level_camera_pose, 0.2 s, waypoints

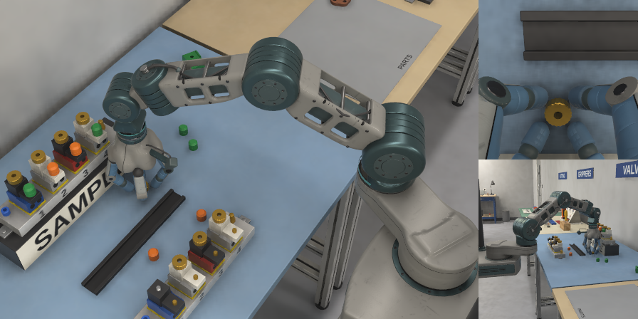R -214 1132 875, 0 100 0, -98 0 -18, 35, tips 0 -27 157, 27 0 157, 0 27 157, -27 0 157. Base. Camera 1149, 0 77 64, 100 0 0
R446783469500600500402500482035t500500500i500500500m500500500r500500500 B500500500

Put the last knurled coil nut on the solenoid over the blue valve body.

R446784469500600500402500482022t500503499i495500498m500495498r505500498
